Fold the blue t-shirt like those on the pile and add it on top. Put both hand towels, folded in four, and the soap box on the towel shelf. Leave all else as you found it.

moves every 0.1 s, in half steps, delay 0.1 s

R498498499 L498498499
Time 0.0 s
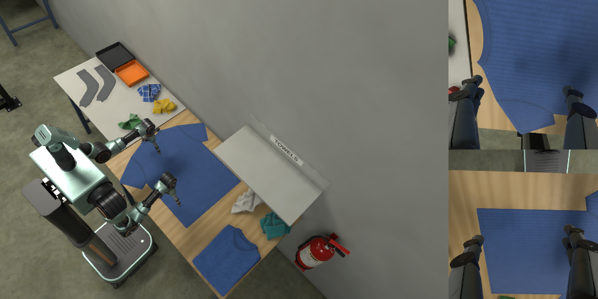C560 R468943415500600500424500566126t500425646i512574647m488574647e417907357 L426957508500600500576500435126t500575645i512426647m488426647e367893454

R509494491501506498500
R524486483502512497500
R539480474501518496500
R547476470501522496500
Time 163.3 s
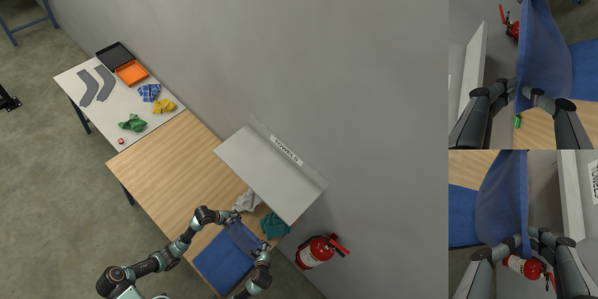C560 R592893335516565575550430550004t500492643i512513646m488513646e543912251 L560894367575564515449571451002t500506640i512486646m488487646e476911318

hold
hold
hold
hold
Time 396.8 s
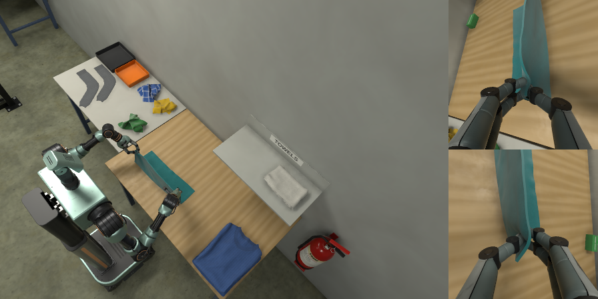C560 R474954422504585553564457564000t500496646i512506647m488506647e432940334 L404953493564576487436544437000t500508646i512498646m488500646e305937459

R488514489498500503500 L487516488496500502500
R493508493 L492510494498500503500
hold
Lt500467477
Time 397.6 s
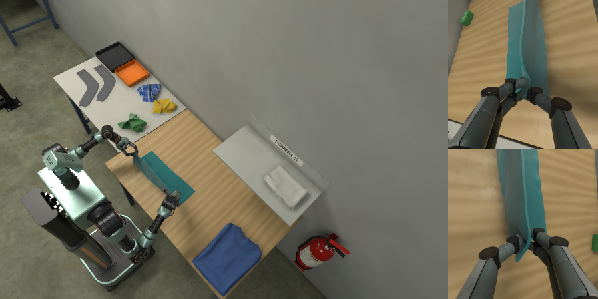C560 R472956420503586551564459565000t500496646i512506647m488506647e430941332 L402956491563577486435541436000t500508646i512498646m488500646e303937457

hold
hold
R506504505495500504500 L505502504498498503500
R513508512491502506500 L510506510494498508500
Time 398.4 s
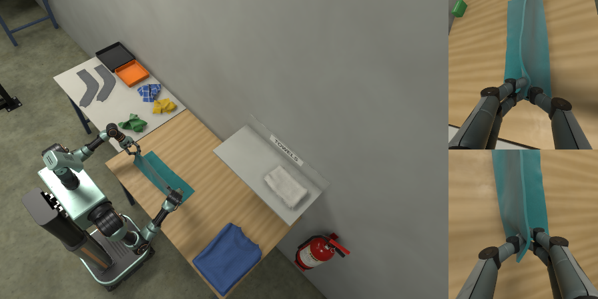C560 R476959424498590543567469567000t500496646i512506648m488506647e431941343 L405959494556581481433531432000t500508646i512498646m488500646e312939458

R525520523483500510500 L522518518490500517500
R528524525480500510500 L524522522487498518500
R528526525480502510500 L525526523487498518500
R527528527482502512500 L525530523488498521500
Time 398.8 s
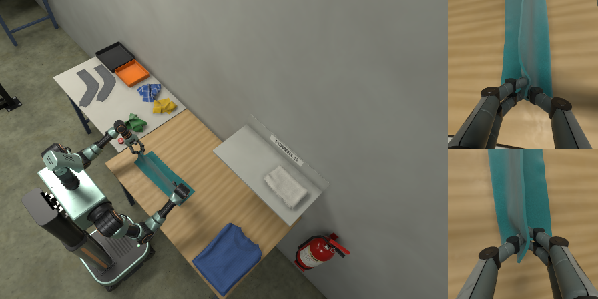C560 R482964429491595531569484570000t500496646i512506648m488506647e435939356 L410964499546585474431517430000t500508646i512498646m488500646e326939461

R527528524482500512500 L524532522488500521500
R524528522482500512500 L522532518489500519500
R520528520484500508500 L518530516491498516500
R516528516486498505500 L515528513493496513500
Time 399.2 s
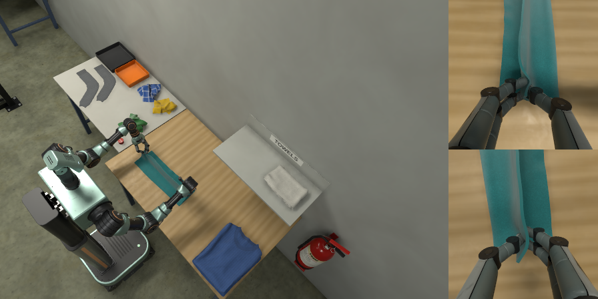C560 R487971435483597518570500571000t500496646i512506648m488506647e441934369 L415971503534588466430500429000t500508646i512498646m488500646e340935465

R513526512489496505500 L511526513494496508500
R512524511489496505500 L510524510495496506500
R511522508492498504500 L509522509495496506500
R507520507493498503500 L505520506497498508500
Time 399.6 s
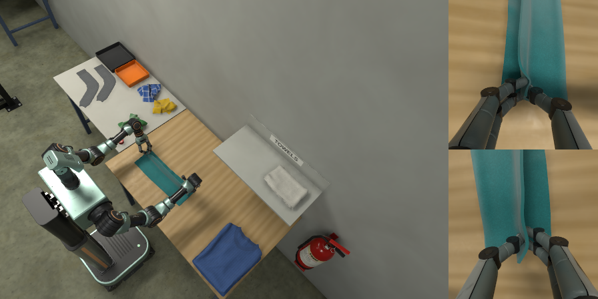C560 R490977438478597509568509573000t500496646i512506648m488506647e445929377 L417977506530588463432492427000t500508646i512498646m488500646e346932468

R505510504 L502510504i500525485
hold
hold
R498498496
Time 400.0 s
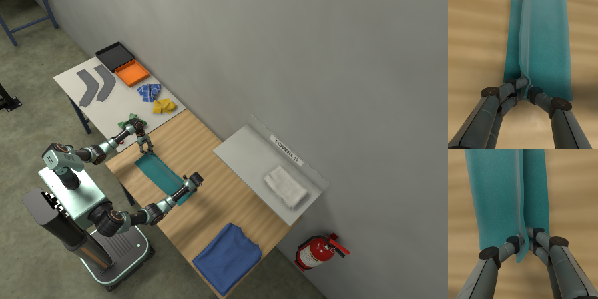C560 R491979439478597506568511573000t500496646i512506648m488506647e447927379 L418979507528588462432490427000t500508646i512499646m488500646e349930469

hold
hold
hold
L501498498
hold
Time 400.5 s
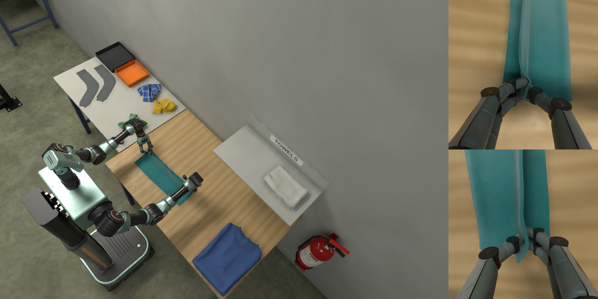C560 R491979439478597507568511573000t500496646i512506648m488506647e446927379 L418979507528588462432490427000t500508646i512499646m488500646e349930469

hold
hold
R502502501501500498500 L500502500503498500500
R506504505504500495500 L503504502507498497500
R507506507506500492500 L506506505511500498500
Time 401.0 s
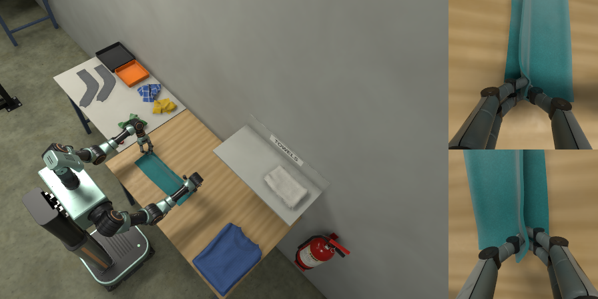C560 R491980439479597507568510573000t500496646i512506648m488506647e446927379 L419980507528589463433491427000t500508646i512499646m488500646e349930469

R507506507507500490500 L509504509514500498500
R510508507505500489500 L509506509514500498500
R510508507505500489500 L509508509514500498500
R509506509506500492500 L507508507511500498500
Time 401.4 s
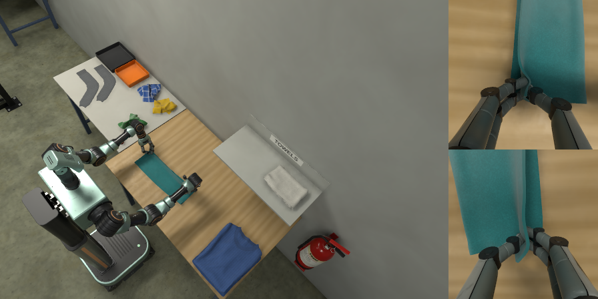C560 R494982441485598511568502573000t500496646i512507648m488506647e445928379 L421981509530591471432499426000t500508646i512499646m488500646e349931467

R507504507505498494500 L505506506510500500500
R503502502504498495500
L500498500503500500500
hold
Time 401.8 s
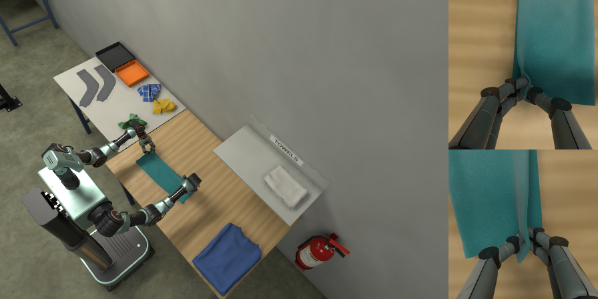C560 R495983442489598514568497574000t500496646i512507648m488506647e444929378 L422983510530592476432503426000t500508646i512499646m488500646e350932465

hold
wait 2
R503500500502502497500t500533476m500473484 L500498503504500498500i500524485
R503498502505502494500t500526483i500478488m500479489 L504498505505502496500t500474484i500518490m500518489
R503498502505502494500t500504495i500496496m500497496 L504498505505502496500t500494495i500499498m500498497
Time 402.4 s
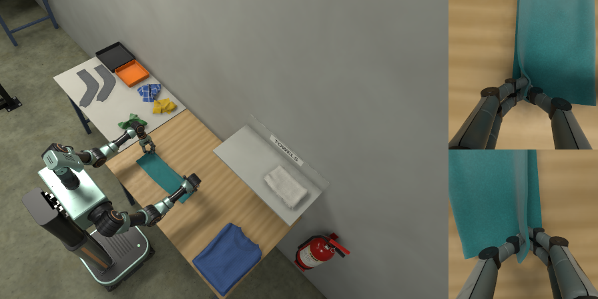C560 R495983443491598515568495573000t500496646i512506648m488506647e444929378 L422983511531592478432505427000t500508646i512499646m488500646e350932465

R503498502505500496500t500497499i500499499m500500499 L504498505505500496500t500500499i500495500m500494500
R505498504504500498500t500487500i500509499m500510500 L502498504505500496500t500510500i500485501m500483500
R505498504502500497500t500492501i500504500m500505501 L502496504505500496500t500506501i500490501m500489501
R502496504504500495500t500484500i500512499m500513500 L503496502t500514501i500484501m500483500
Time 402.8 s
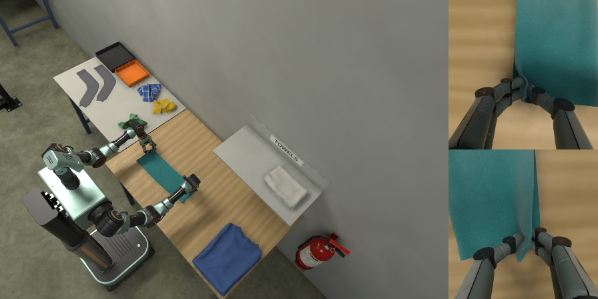C560 R497983444494598518568491572004t500489645i512511647m488510647e443930377 L423983512534592481432510427005t500512645i512490646m488490646e349932465

R500496503505500496500t500491500i500504500m500504500 L503496502502500497500t500506500i500495500m500494500
R500496503504500498500t500483499i500510500m500510500 L503496502504500495500t500511500i500490500m500490500
R503496502504500498500t500490499i500504500m500504500 L503496502505500496500t500503500i500497500m500498500
R503496502504500495500t500483499i500511500m500511500 L503496502505500496500t500509500i500490500m500491500
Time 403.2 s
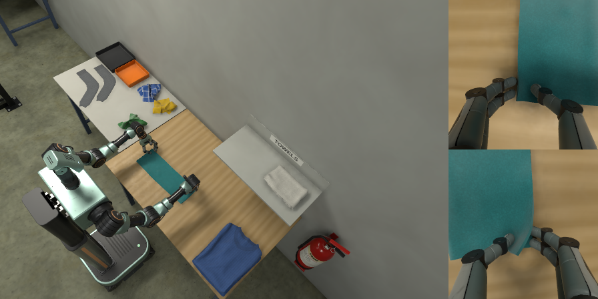C560 R497982445496598521568487572027t500475645i512519647m488519647e443930377 L424982513536592483432513427026t500523646i512479647m488479646e349933465

R503496502504500495500t500490499i500506500m500506500 L503496502t500503500i500496500m500497500
R504492505t500488499i500509500m500509500 L504492505t500507500i500493500m500493500
R507490507t500493500m500505500 L507490507501500498500
R510490510t500498501 L510490510m500496500
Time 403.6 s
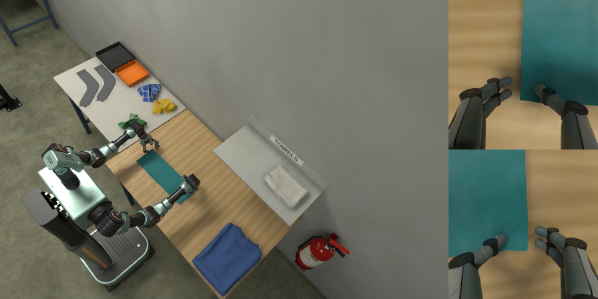C560 R498981446498597523568484572050t500461644i512528647m488528647e442931376 L425981514537592485433515428039t500529646i512472647m488473647e349933465

R512490511t500507502 L512488511i500498500
R513486512t500509502 L513484512
R512482511t500507501 L512482511
R510472510 L510472510
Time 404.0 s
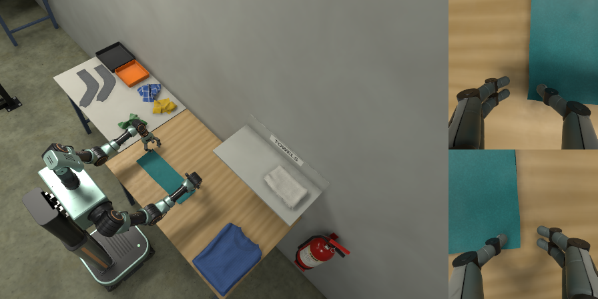C560 R501979449498597523568485572047t500466646i512531647m488530647e445928379 L428979517537592485433516428044t500531646i512470647m488470647e351931467

R509464509 L510466507
R505456506 L506456505
R502454504 L503456502
R500470500 L499470502
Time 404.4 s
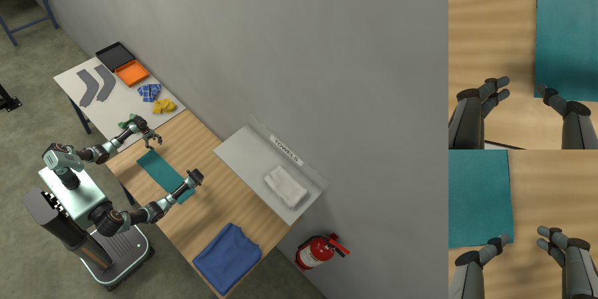C560 R503972450498597523568485572046t500468646i512531647m488530647e447925381 L430972519537592485433516428044t500531646i512470647m488470647e354928469

hold
hold
hold
R496498495498492499500t500492500i500508500m500509500 L489498495503500500500
R493498490498484499500t500487500i500513500m500514500 L478496489504500501500
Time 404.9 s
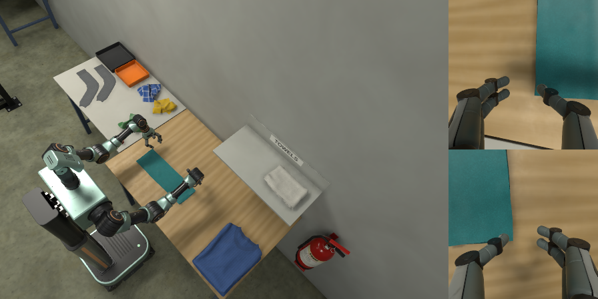C560 R503970451498597523568485572046t500468646i512531647m488530647e448925382 L430969519537592485433516428044t500531646i512470647m488470647e354928470

R489498487498480499500 L472494485507502500500
R488500486497480498500 L470494483509502501500
R488500486496478495500 L469494485509502501500
R486500485496474495500 L466494485509502501500
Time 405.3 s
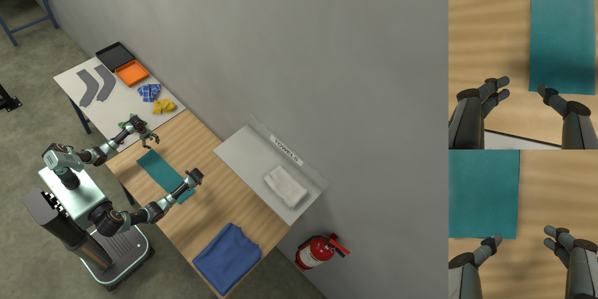C560 R501970448497598520556485582071t500455646i512543647m488543647e447926381 L424969516537593490432519429044t500531646i512470647m488470647e348933465

R484500484497472498500 L463494483510502500500
R484500484497472498500 L460494481510502500500
R484498481495468496500 L455494480512502501500
R482500480494466495500 L454494479512504501500
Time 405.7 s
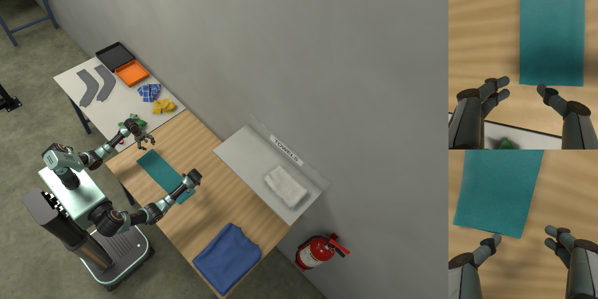C560 R499970445496598518540486590071t500455646i512543647m488544647e445927380 L418968513536593496431524432044t500531646i512470647m488470647e343936461

R482502480494464495500 L450494477513504502500
R482500480495464496500 L450492477514504501500
R484500478495464496500 L450492477514502501500
R482500477495464494500 L449494478512502501500
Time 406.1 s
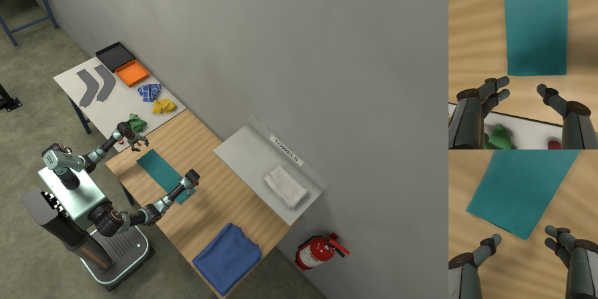C560 R496971441495599512515489598071t500455646i512543647m488544647e443929379 L408967509536593504429530436044t500531646i512470647m488470647e333940455

R481500479495464494500 L452494478512502501500
R482500480495464496500 L451494479513504502500
R484502481495468496500 L455494480512504501500
R486500482495470496500 L460494481512502501500
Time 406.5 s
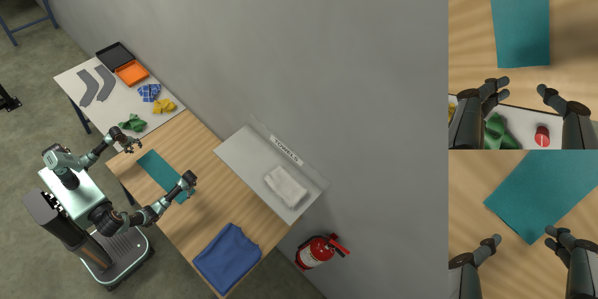C560 R492971436496600507485493599071t500455646i512543647m488544647e439932377 L396965504535593513427536441044t500531646i512470647m488470647e318942448

R484500484495472496500 L463494483510502500500
R486500485495474496500 L465494484510502500500
R488500486497476498500 L466496485509502501500
R489500487497478498500 L469496485507502500500
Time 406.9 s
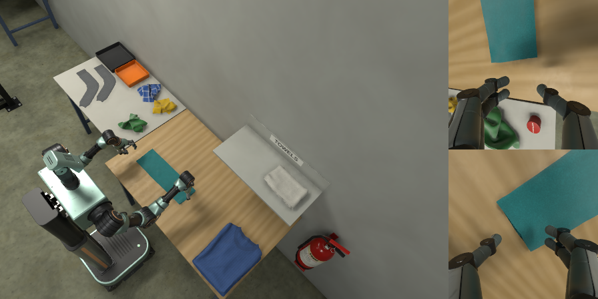C560 R489971433498600503467496594071t500455646i512543647m488544647e436933376 L389964501535592519427539445044t500531646i512470647m488470647e311942446

R491500486497480498500 L472496487507502500500
R491500489497482498500 L477496488507500500500
R493498493 L486498492504500501500
L494498495
